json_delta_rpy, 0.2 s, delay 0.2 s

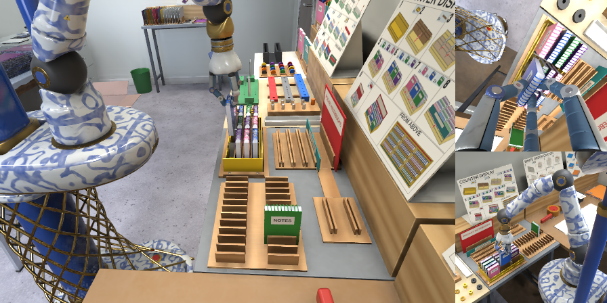R 435 160 170, 6 0 -100, 100 -3 6, 19, tips 0 -15 148, 16 11 147, -16 11 147. Base. Camera 498 -624 507, -9 83 -55, 100 6 -6

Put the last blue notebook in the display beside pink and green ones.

{"arm": {"position": {"x": -0.2, "y": 0.2, "z": -0.8}, "grip": 0.03}}
